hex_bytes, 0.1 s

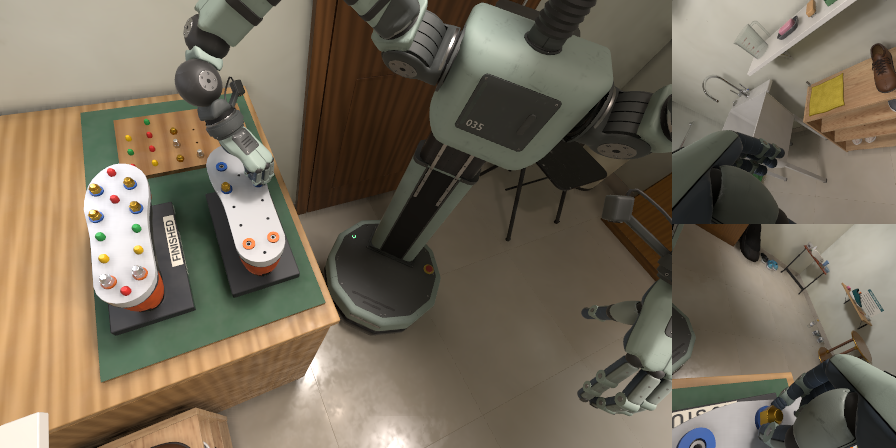R -75 547 433, 0 100 0, 86 0 -51, 4, tips 11 28 104, 13 52 105, 6 36 58, -8 34 51. L 349 357 77, 0 100 0, 38 0 92, 81, tips 13 10 103, 18 -89 104, 3 -89 105, -11 -90 102. Base. Camera 737, 13 84 52, 99 -15 0

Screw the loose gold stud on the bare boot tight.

8008088017FF808A8EFFF8008008008008008008018017EC8008007F0800800800800800800000800800800800800800800800800800800800800800800
